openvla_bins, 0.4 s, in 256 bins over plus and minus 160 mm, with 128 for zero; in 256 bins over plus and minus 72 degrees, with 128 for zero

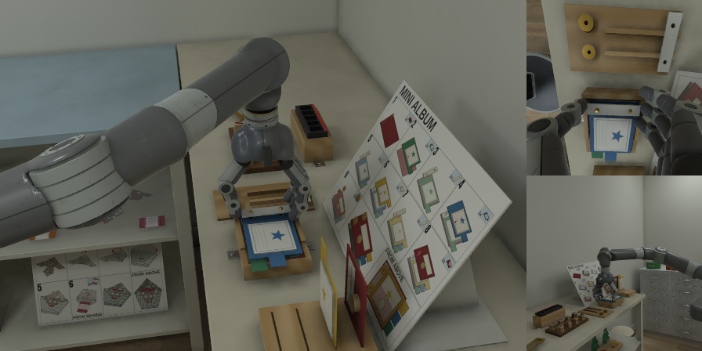R 4 55 1231, 4 85 52, 99 -11 11, 91, tips 0 -58 176, 30 50 178, 0 55 178, -30 49 178. Base. Camera 746, -3 -86 -52

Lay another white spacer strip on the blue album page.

128 130 129 128 128 128 127 128 127 129 128 131 129 128 130 129 128 131 129 128 128 128
